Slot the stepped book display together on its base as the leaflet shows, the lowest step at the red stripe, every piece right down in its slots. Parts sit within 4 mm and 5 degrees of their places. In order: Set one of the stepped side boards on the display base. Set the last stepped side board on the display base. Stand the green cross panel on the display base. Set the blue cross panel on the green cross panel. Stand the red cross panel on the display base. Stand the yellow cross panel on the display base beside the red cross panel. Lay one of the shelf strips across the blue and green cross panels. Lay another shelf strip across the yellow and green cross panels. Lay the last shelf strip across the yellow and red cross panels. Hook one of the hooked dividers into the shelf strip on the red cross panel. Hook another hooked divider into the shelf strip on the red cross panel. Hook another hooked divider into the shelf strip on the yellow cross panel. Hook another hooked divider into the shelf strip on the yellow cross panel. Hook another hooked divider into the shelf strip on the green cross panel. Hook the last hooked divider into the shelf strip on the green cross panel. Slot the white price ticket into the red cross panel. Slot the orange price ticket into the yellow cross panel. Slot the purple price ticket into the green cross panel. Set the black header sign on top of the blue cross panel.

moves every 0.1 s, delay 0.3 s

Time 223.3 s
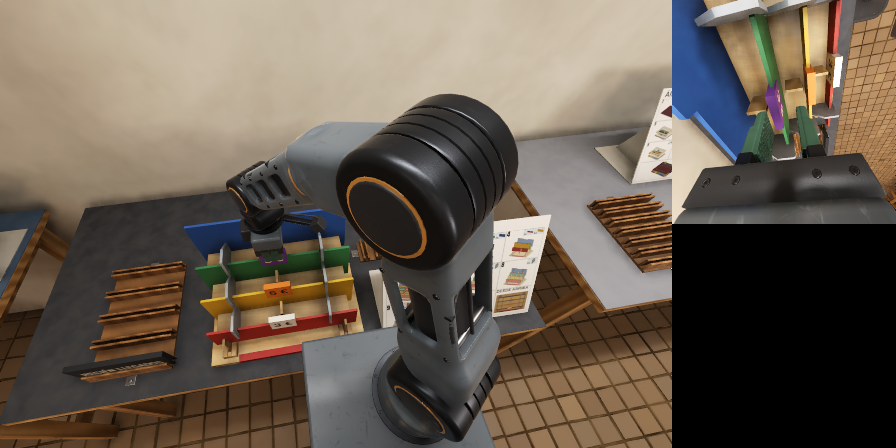C554 R465644331498600500516500401031e516541287

R460516470499500505500
R459517472499500505500
R458518473499500505500
R457518474499500505500
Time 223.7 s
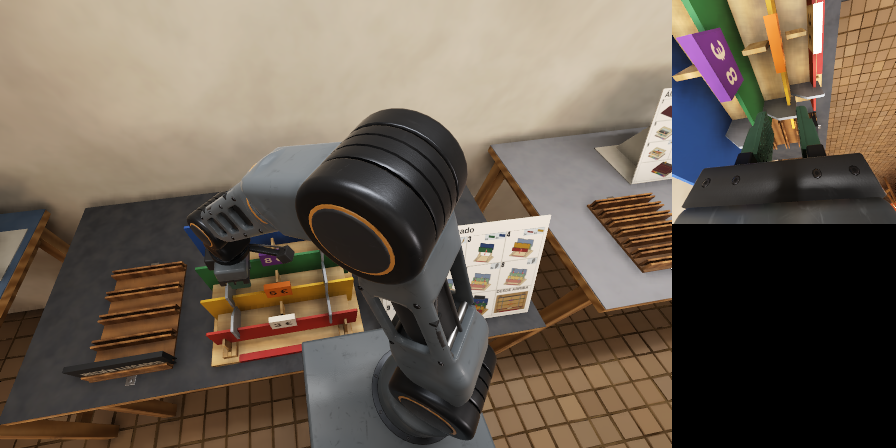C554 R448650317491600499516500401031e507544286

R457518476499500505500
R456518478499500505500
R455519479499500505500
R454519480499500505500
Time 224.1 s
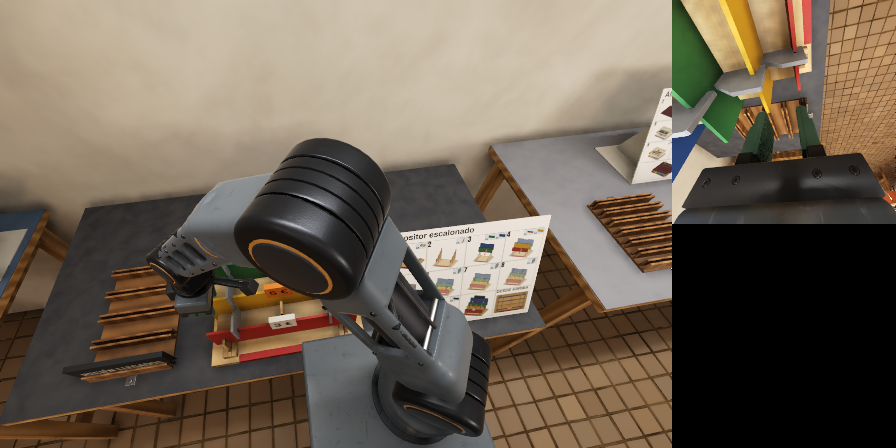C554 R429658306485599498516500401031e495551285

R454519482499500505500
R454518484500500505500
R453519486500500505500
R453520487499500505500
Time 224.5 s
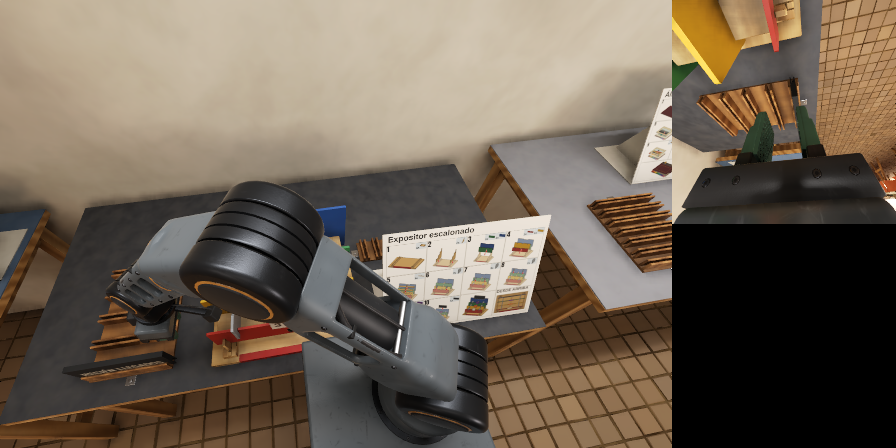C554 R409666297479598497516500401031e482561283

R453521488499500505500
R453521490499500505500
R456522492500500505500
R461522495500500504500
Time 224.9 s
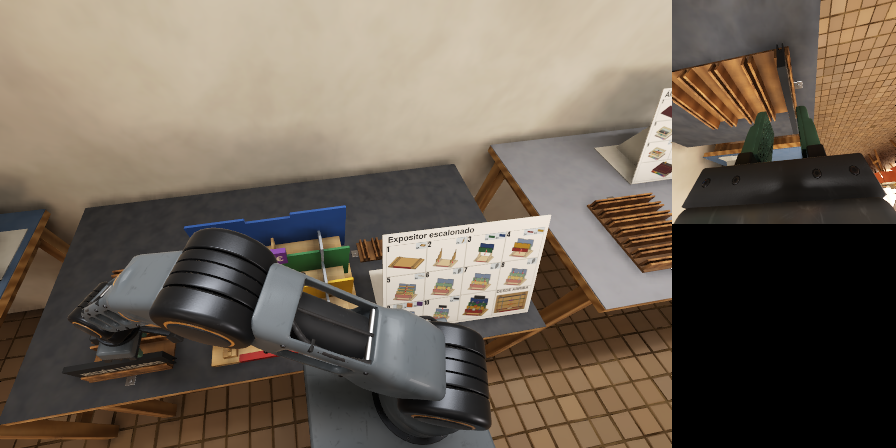C555 R388675291473596496516500401031e470577280

R472520497500500503500
R483517499
R492511500500500502500
R498505501
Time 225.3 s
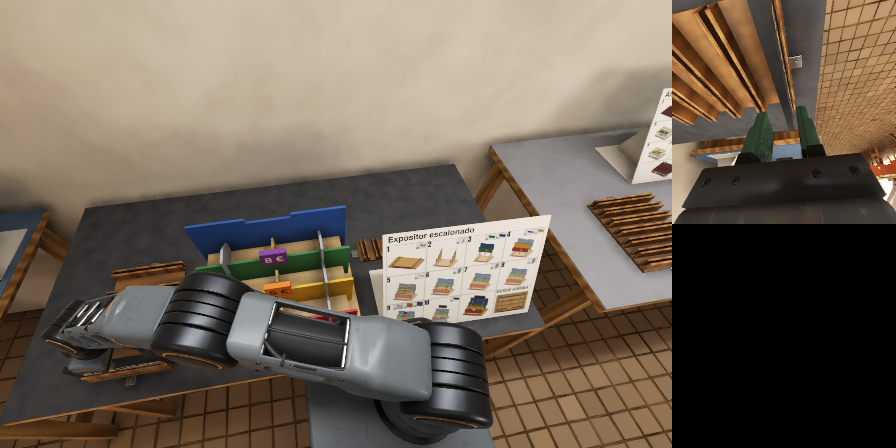C554 R372684288468595496516501401031e462597279

hold
R500500501
hold
hold
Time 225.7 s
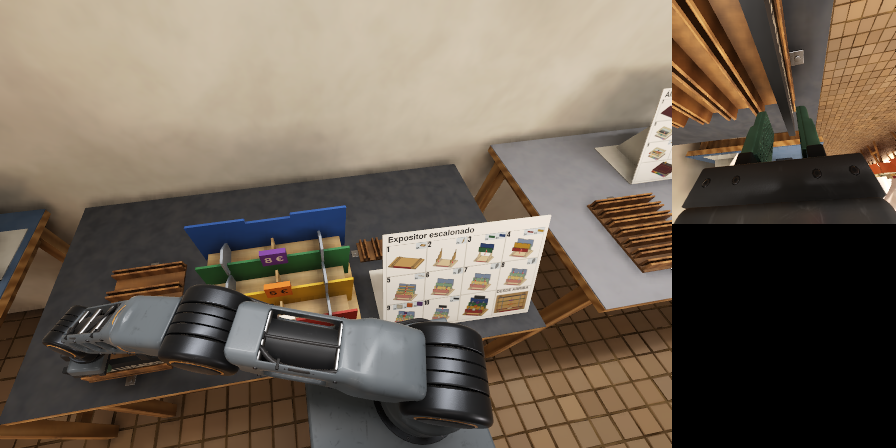C554 R370687288467594496516501401031e461601279

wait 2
R501508500
R501517499
R501523499
R500524500
R500519500
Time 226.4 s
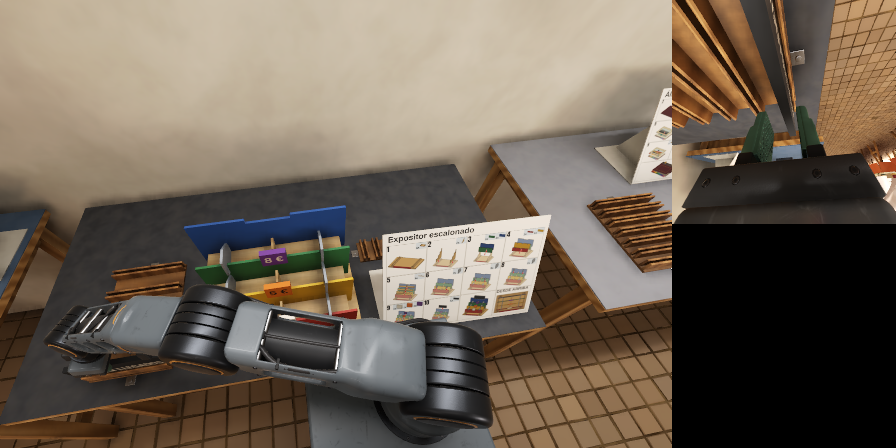C554 R370690288467594496516501401031e461604279

R500513500
hold
hold
hold
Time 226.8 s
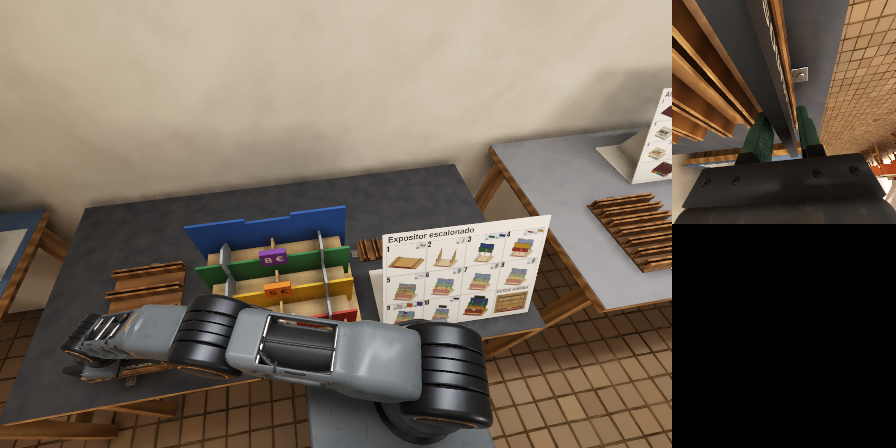C555 R370699288467594496516501401031e460611279

R500500501500500500469
hold
hold
hold
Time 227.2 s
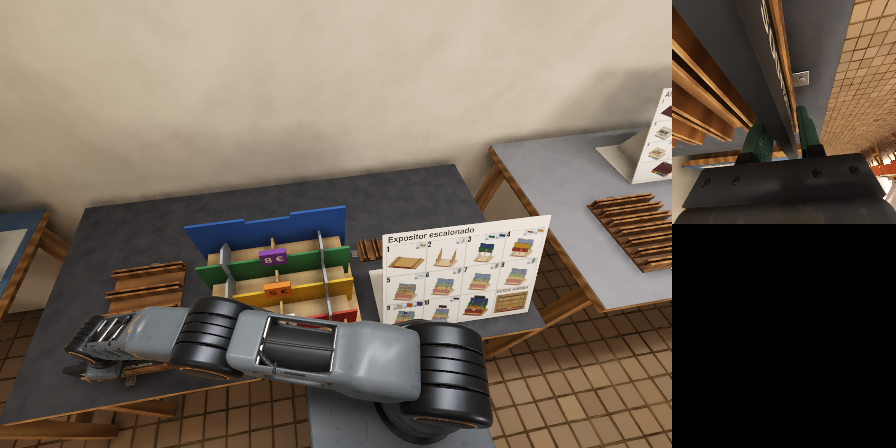C554 R370700288467594496516501401031e460611279

hold
hold
R500498500
R500490500
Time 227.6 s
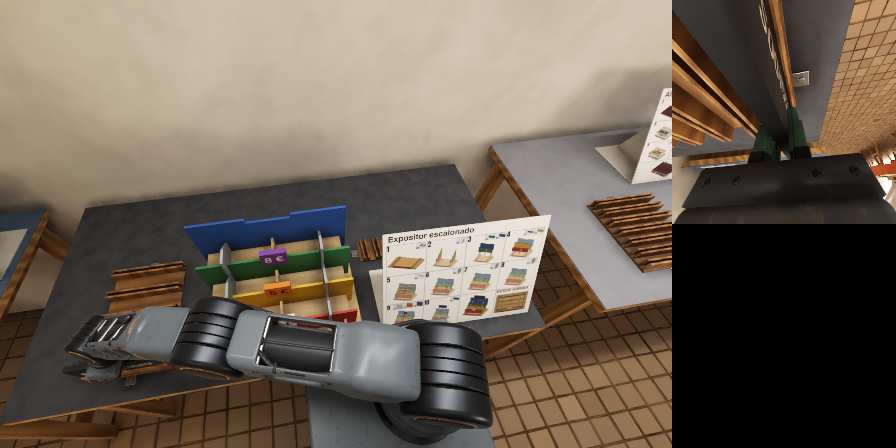C554 R370700288467594495516501401013e460611279

R500480500
R501466501
R502456501
R504449503
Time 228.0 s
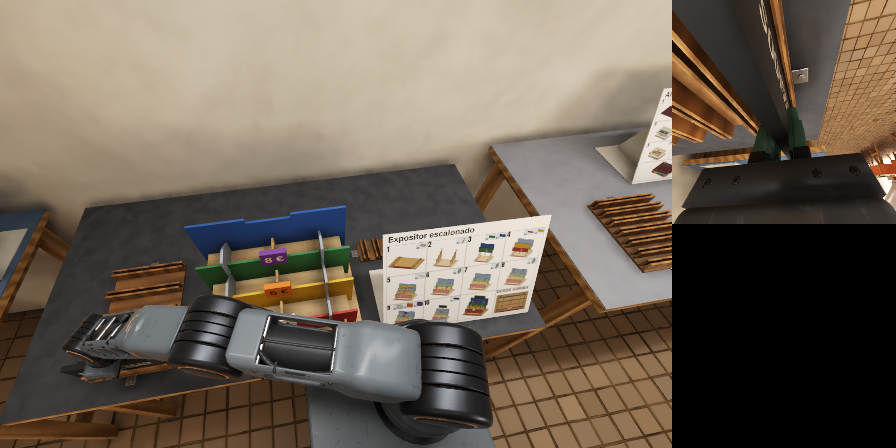C554 R370696288467594495516501401013e460607279

R508448505
R512449508
R517451511
R522454515
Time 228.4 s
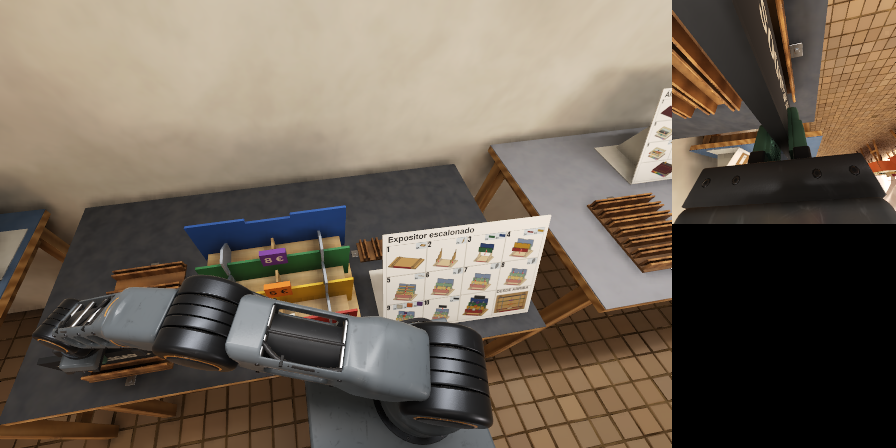C554 R372675289466594496516501401013e464590279

R527458519
R531463522
R534467524
R537471526
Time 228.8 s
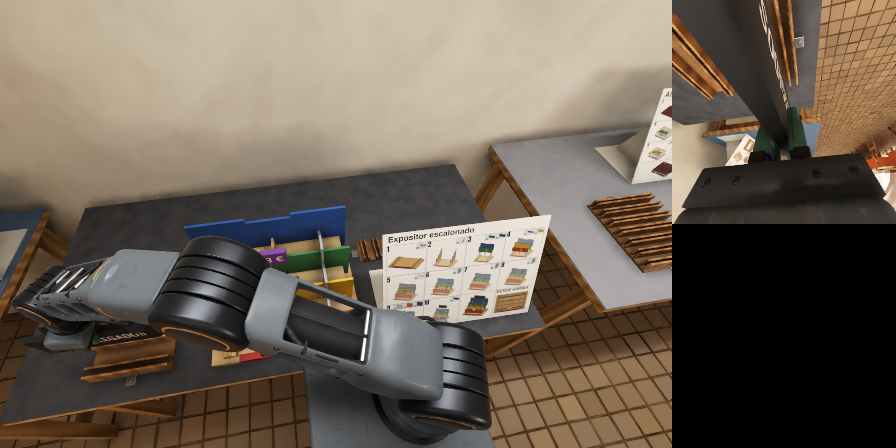C554 R381655295466594496516501401013e473572282

R539474527
R540478528499500499500
R541481529
R542483529
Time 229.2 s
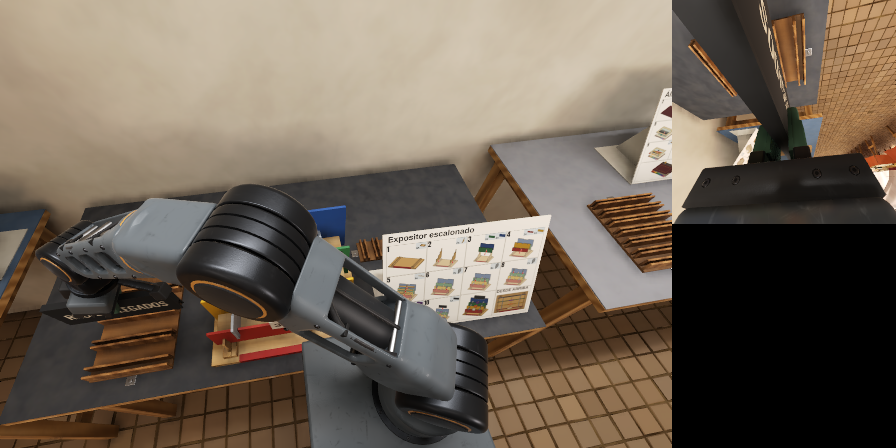C555 R397641306466594496516501401013e487557285

R542483529500500500500
R542483529
R542484530
R542484530
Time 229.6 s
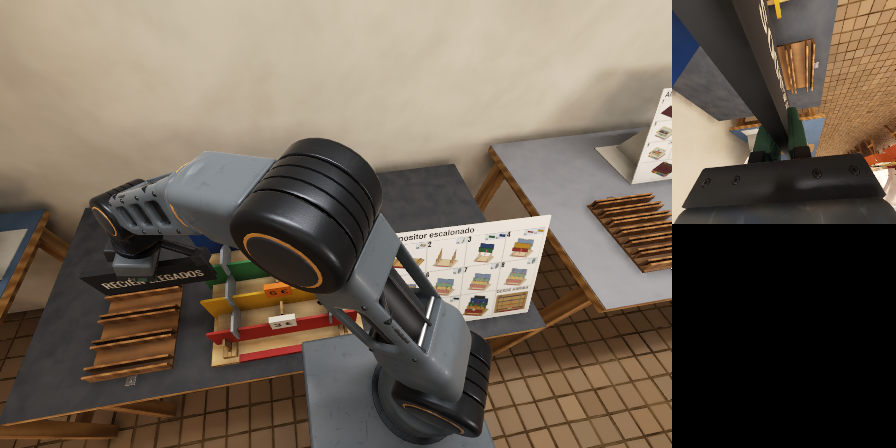C554 R415633319466594495516500401013e500548287

R542484530
R542484529
R542485529
R542486530
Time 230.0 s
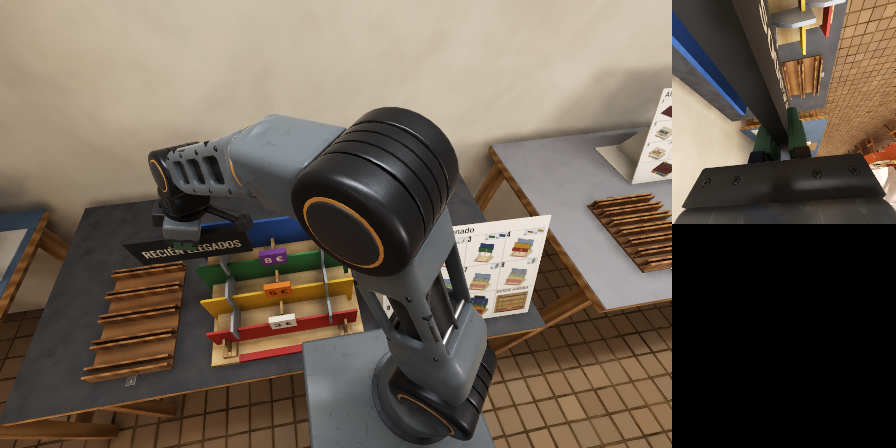C555 R433626332466594495516500401013e512543288

R541488530
R537492527
R531497522
R520505515
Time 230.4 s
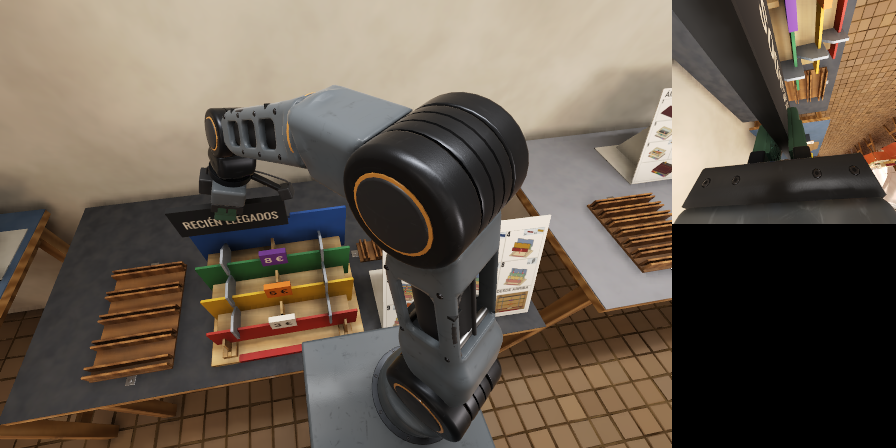C555 R452620344466594494516500401013e520540288

R511511508
R504510503
R501504501
hold
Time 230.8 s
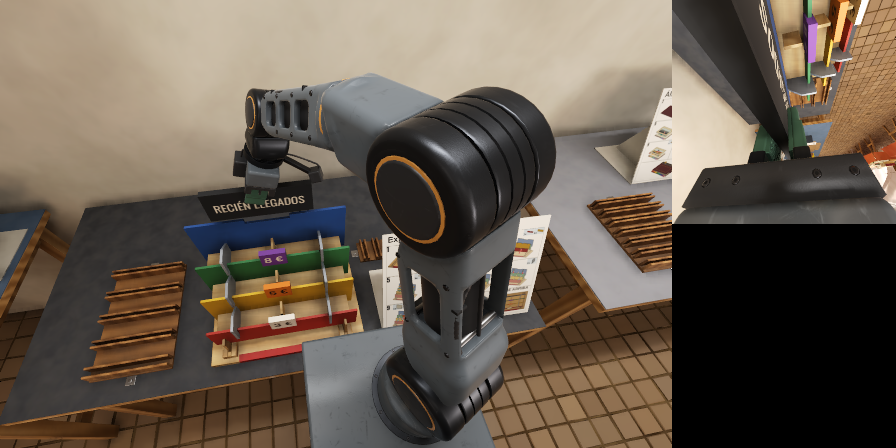C555 R461621351467594494516500401013e523540290

R500500500
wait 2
R500502500
R500504500
R500506500
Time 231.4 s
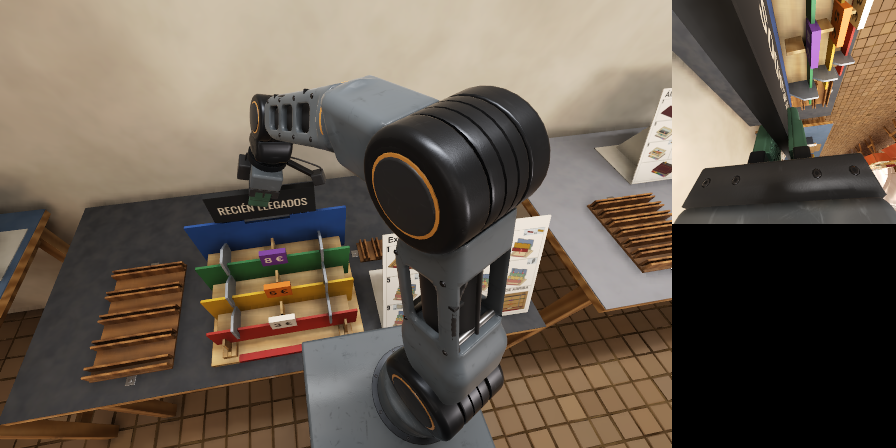C555 R462622351467594494516500401013e522541290

R500507500
R500510500
R500512500
R500512500
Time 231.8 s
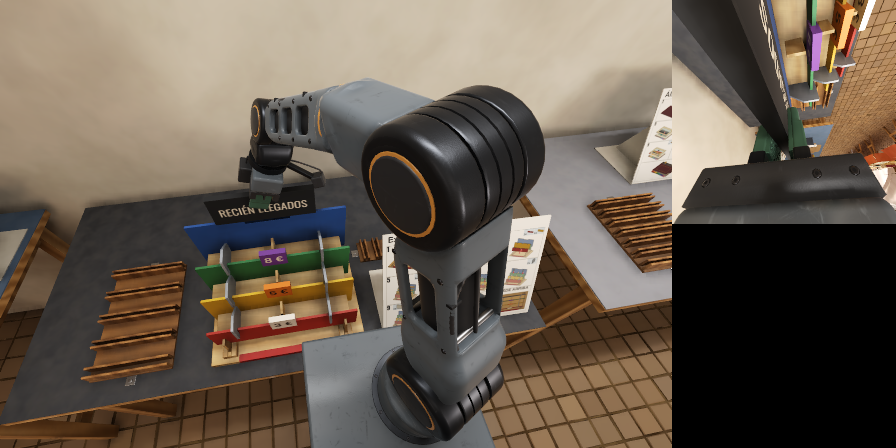C554 R462625351467594494516500401013e522541291

R501510500
R501506500
hold
hold
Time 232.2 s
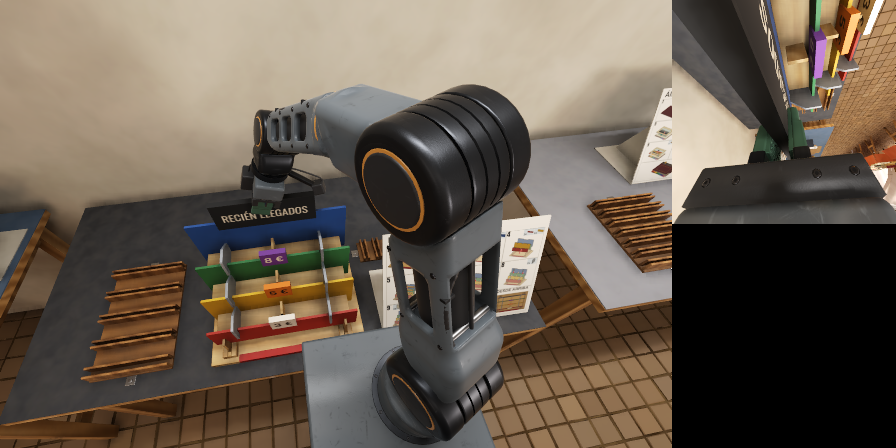C555 R462630351467594494516500401013e521542293

R500501500500500500518
hold
hold
R500501500
hold
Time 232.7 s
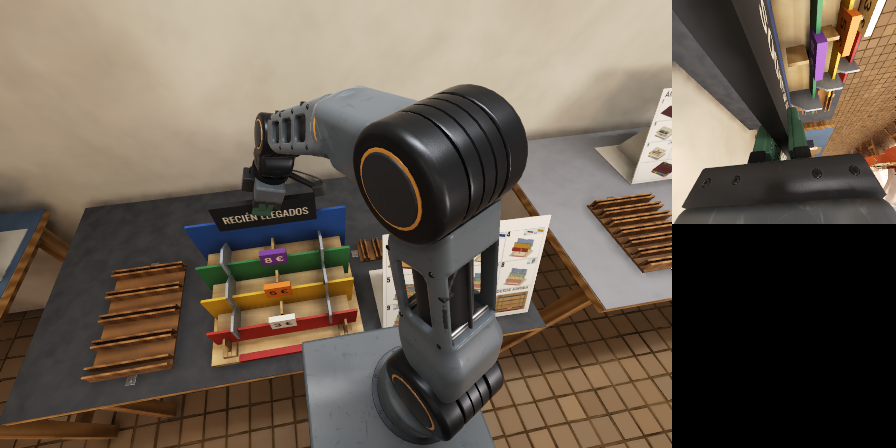C554 R462630351467594495516500401013e520542293

hold
R500495500500500500530
R500487500
R500477500
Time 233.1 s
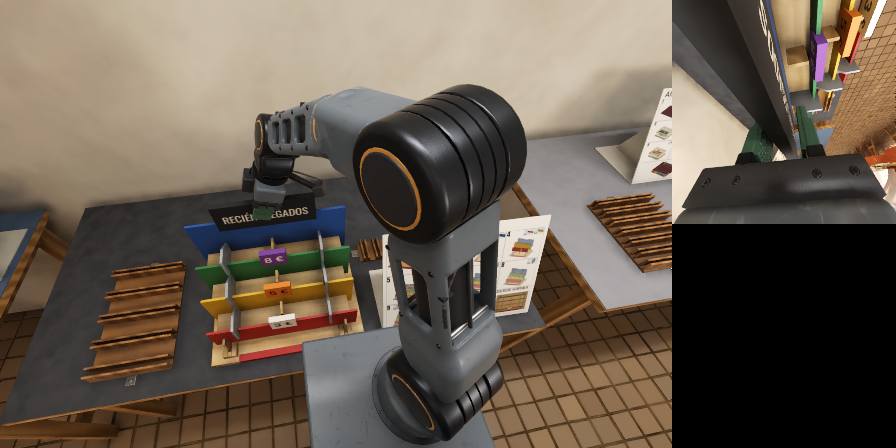C554 R462631351467594495516500401031e520542293

R500469500
R501467497
R502474490
R503482479
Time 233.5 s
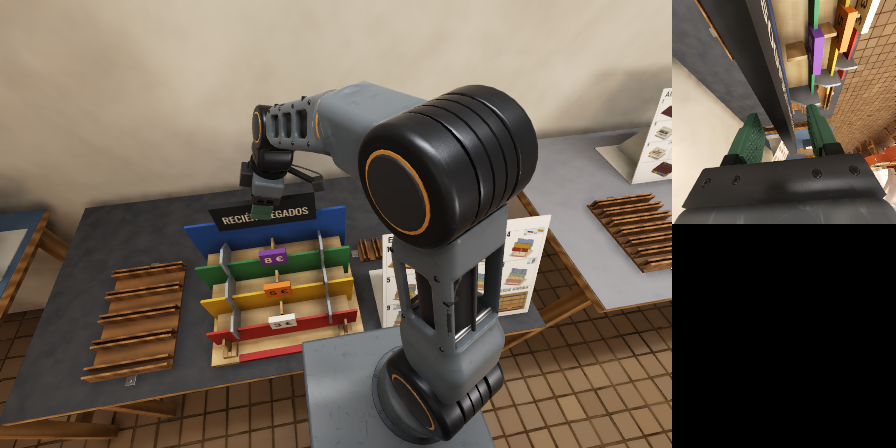C555 R462624351467594495516500401061e523541290

R506490467
R507496459
R507500457499500500500
R506502463
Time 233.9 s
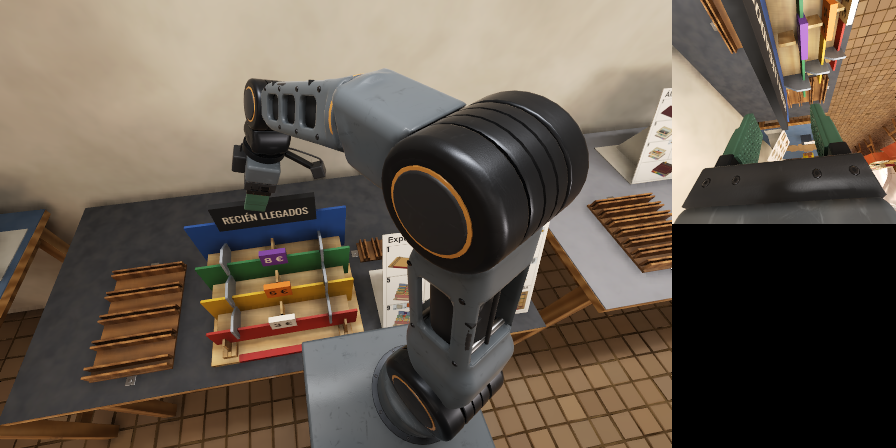C555 R463613345467594495516500401061e528538281

R505502473
R503501483
R501500492
R501500498
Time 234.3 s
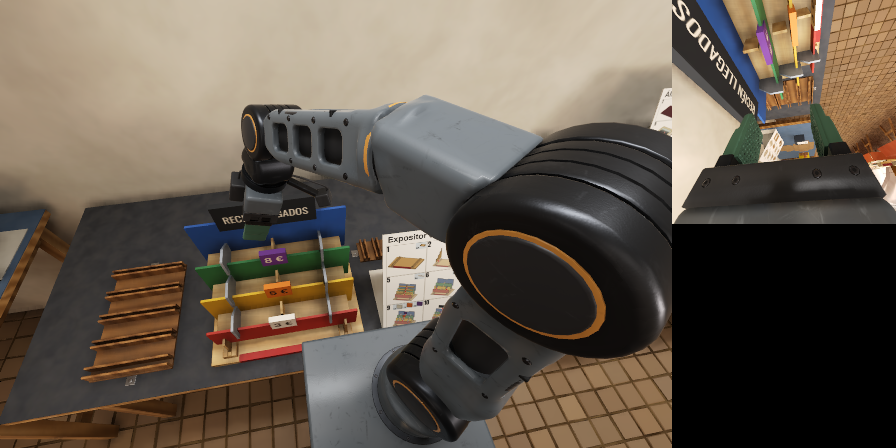C554 R465613328467594495515500401061e536536270

hold
R500500500
hold
hold
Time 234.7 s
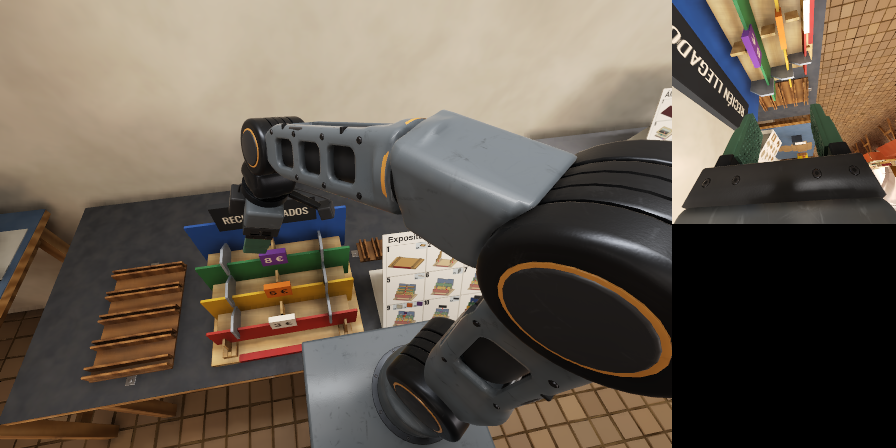C555 R466613324467594494516499401061e537536269

hold
hold
hold
hold
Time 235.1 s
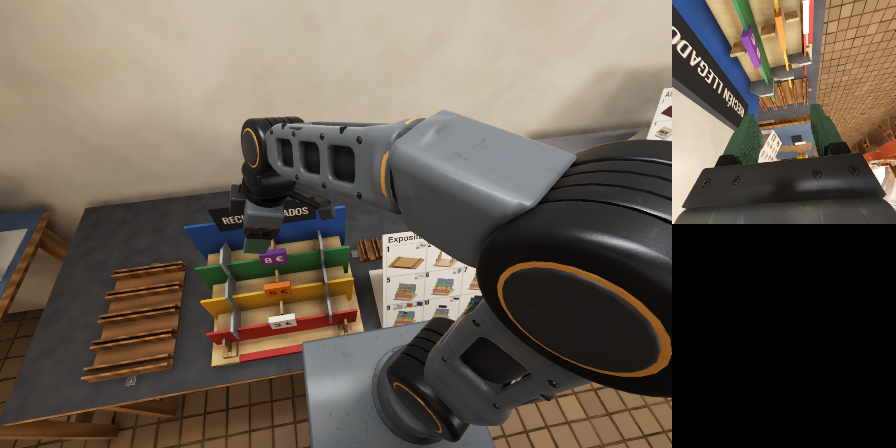C554 R466613324467594494516499401061e537536269

hold
hold
hold
